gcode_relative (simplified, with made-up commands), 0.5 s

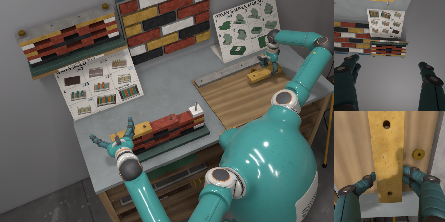R 304 -623 82, 0 0 -100, 90 -44 0, 49, tips 0 -33 145, 12 33 147, -12 33 146. L 433 347 461, 88 -41 -24, 42 91 0, 126, tips 0 75 145, 12 -74 147, -12 -74 147. Base. Camera -280 718 1421, 48 -44 -76, -75 -65 -10

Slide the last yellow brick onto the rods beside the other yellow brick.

T1 G91 G1 X39.4 Y113.1 Z60.2 A0.0 B0.0 C0.0 S34.7
